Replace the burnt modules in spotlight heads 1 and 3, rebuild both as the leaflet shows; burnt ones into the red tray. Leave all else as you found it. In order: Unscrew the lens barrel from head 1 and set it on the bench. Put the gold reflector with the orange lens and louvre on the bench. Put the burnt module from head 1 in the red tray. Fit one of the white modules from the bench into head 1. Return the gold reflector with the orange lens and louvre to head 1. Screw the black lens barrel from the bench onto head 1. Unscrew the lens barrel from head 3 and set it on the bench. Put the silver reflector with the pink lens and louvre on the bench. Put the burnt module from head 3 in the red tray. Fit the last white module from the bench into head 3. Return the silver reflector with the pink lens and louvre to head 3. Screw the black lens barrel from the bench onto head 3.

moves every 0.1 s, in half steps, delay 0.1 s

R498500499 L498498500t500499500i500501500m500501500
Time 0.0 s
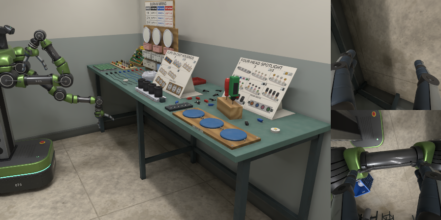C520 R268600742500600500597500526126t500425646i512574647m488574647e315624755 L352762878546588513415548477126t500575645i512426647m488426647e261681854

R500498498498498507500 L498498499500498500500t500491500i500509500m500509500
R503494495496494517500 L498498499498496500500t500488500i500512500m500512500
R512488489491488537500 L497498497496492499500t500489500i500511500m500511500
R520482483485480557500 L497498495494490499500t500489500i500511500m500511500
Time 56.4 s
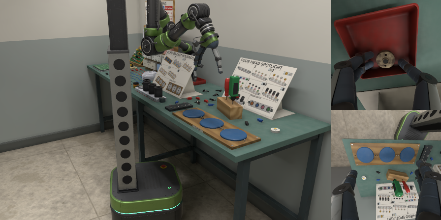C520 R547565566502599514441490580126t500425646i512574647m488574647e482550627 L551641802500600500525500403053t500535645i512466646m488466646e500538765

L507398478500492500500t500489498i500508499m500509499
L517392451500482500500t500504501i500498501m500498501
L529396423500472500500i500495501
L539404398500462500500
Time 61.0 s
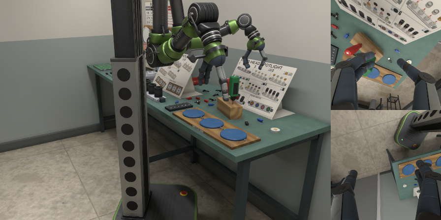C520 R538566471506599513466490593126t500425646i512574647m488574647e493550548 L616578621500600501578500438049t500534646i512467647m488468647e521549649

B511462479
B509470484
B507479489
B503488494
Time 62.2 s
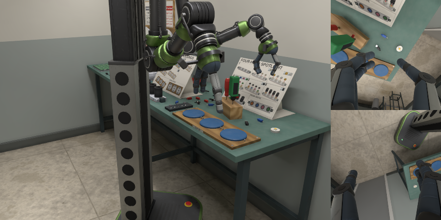C520 R531566448507599512473490596126t500425646i512574647m488574647e492550527 L620578591500600500574500432049t500534646i512467647m488468647e528549626

L516576463500498500500
L521598450
L525614441500496500500
L528620436
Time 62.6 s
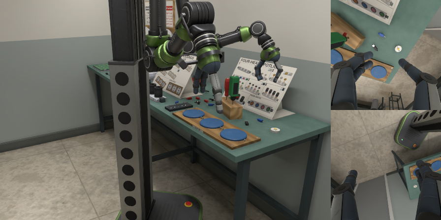C520 R531565448507599512473490596126t500425646i512574647m488574647e492550527 L622588586500600501574501433057t500538646i512464647m488463647e529549625

L527622434500496498500
L527622434
L526620436498496499500
L525614442
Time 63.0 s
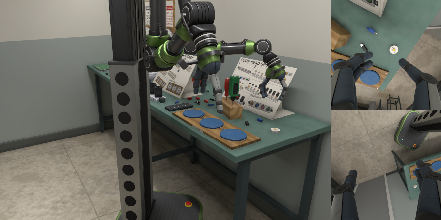C520 R531566447507599512473490596126t500425646i512574647m488574647e492550527 L627608576499600501575501434057t500538646i512463647m488463647e535548621

L518596456
L512572472500498498500
L505544486
hold
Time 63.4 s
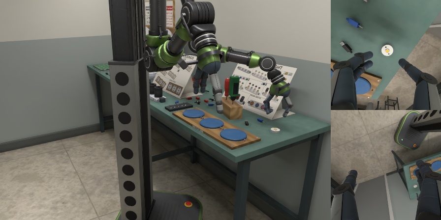C520 R531566447507599512473490596126t500425646i512574647m488574647e492550527 L631624568499600500576501435057t500538646i512463647m488463647e543545616

hold
hold
hold
hold
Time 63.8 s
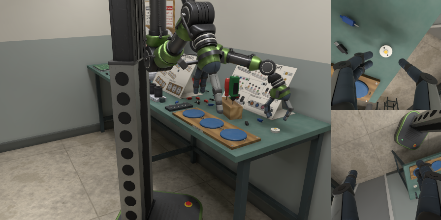C520 R531566448507599512473490596126t500425646i512574647m488574647e492550527 L631627567500600501576501435057t500538646i512463647m488463647e544545615

hold
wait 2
L498520500
L498542500
L498568499
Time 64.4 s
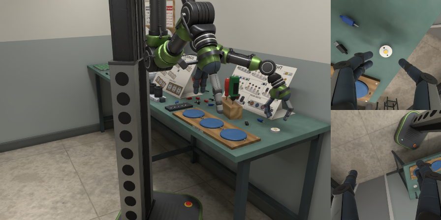C520 R531566447507599512473490596126t500425646i512574647m488574647e492550527 L631628567500600500576500436057t500538646i512463647m488463647e544545615

L500580498498500499500
L498574499
L498556500
L499532502
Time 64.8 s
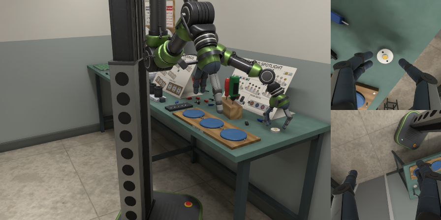C520 R531566447507599512473490596126t500425646i512574647m488574647e492550527 L631639566500600500576500435057t500538646i512463647m488463647e550542612

hold
hold
hold
hold
